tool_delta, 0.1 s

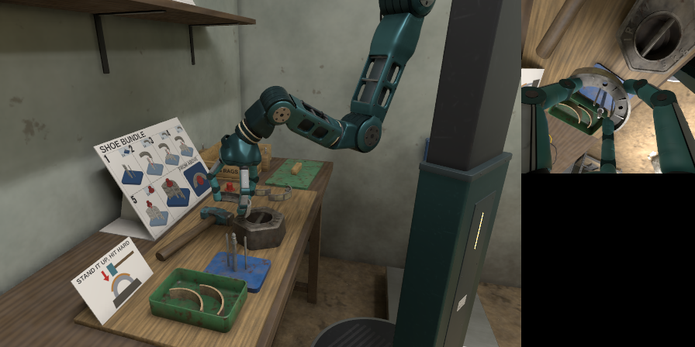R -63 335 730, -12 99 -3, 97 11 -24, 66, tips 0 -46 153, 27 16 157, -40 23 153. Base. Camera 501, -1 35 94, 100 2 0

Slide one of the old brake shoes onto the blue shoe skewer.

R473506498494503482485t500504500i486492496m506497499 B500500500
